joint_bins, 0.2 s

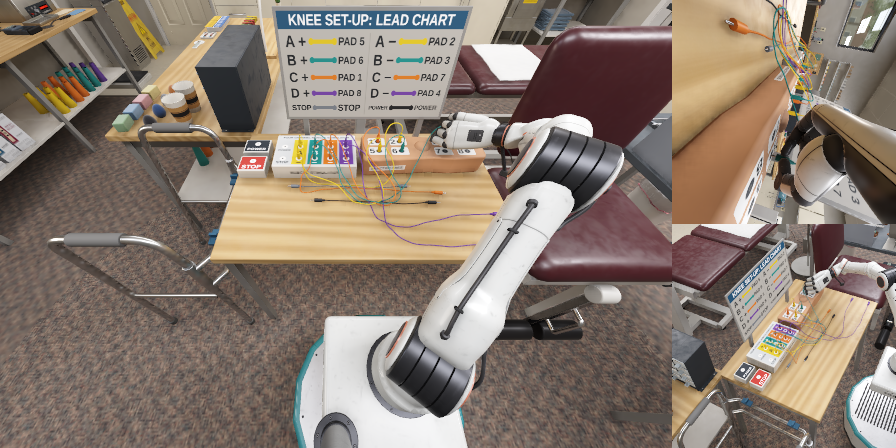R joints 37 43 75 49 89 148, 787 -232 99, 89 10 -45, -9 100 4, 0, tips 22 54 155, 26 79 158, 9 64 89, -14 62 79, -31 60 72. Torso joints 329. Base. Head 0 54. Camera 14 155 625, 58 0 -81, 0 -100 0

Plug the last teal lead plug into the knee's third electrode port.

128 128 128 128 128 127 0 128 128 128 128 128 128 128 128 128 128 128 128 128 128 128 128 128 128 128 128 128
